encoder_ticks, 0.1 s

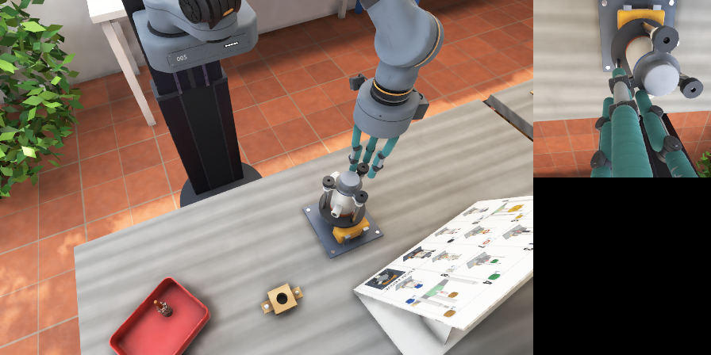R joints -23 -5 43 89 -15 56 -29, 575 256 1019, 0 -1 -100, 67 -74 0, 32. Torso joints 884. Base. Camera 894 -88 1581, -55 20 -81, 39 92 -4
1788,1990,2543,3060,1875,2681,1723,32,884,0,0,2048

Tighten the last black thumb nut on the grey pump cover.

1788,1990,2547,3062,1877,2673,1726,32,884,0,0,2048
